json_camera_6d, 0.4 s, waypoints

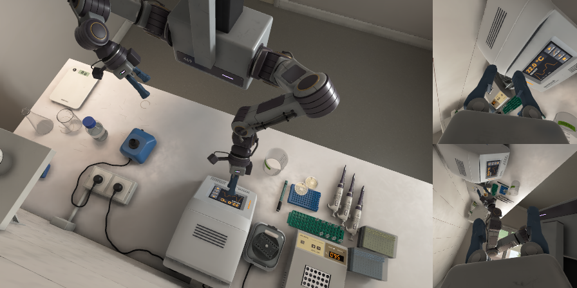R -201 -164 775, 55 55 63, -16 -67 72, 72. L 50 141 897, -19 92 35, 2 -35 94, 28. Base. Camera 2079, 0 -39 -92
{"right": {"position": [-0.201, -0.164, 0.775], "rotation": [-0.823, 0.493, 0.281, -0.156, -0.673, 0.723], "gripper": 0.072}, "left": {"position": [0.050, 0.141, 0.897], "rotation": [-0.981, -0.188, -0.047, 0.022, -0.351, 0.936], "gripper": 0.028}, "base": [0.000, 0.000, 0.000]}

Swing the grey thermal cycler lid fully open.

{"right": {"position": [-0.201, -0.164, 0.775], "rotation": [-0.823, 0.493, 0.282, -0.155, -0.672, 0.724], "gripper": 0.072}, "left": {"position": [0.036, 0.173, 0.966], "rotation": [-0.930, -0.339, 0.140, 0.183, -0.098, 0.978], "gripper": 0.028}, "base": [0.000, 0.000, 0.000]}
